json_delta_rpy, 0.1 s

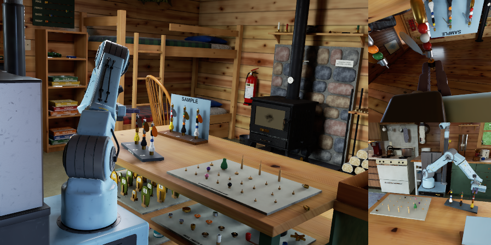R 514 432 160, 96 -27 -5, 27 96 -1, 11. Base. Camera -427 -871 432, 67 72 -19, 74 -67 6

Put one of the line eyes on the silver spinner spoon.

{"arm": {"position": {"x": -0.1, "y": 0.0, "z": -2.6}, "grip": 0.00}}
